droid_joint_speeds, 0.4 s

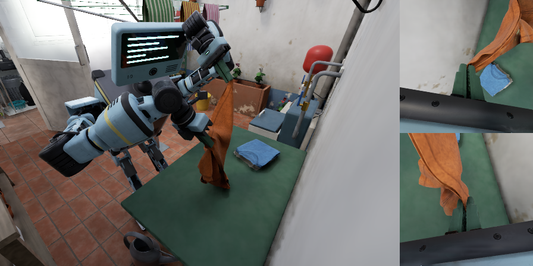R joints 136 28 -68 86 -82 82 -35, 597 -53 1067, 30 51 -81, 93 2 36, 3. L joints 163 21 -74 88 -99 107 -21, 538 103 1233, 71 8 -70, -70 -7 -71, 3. Torso joints 281. Base. Camera 890 -416 1409, -57 62 -55, 72 69 3

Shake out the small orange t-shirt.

[-0.35, -0.22, 0.10, -0.34, 0.30, -0.17, -0.20, 0.98, 0.00, 0.00, 0.00, 0.00, 0.00, 0.00, 0.00, 0.95, 0.000, 0.000, 0.000, 0.000]
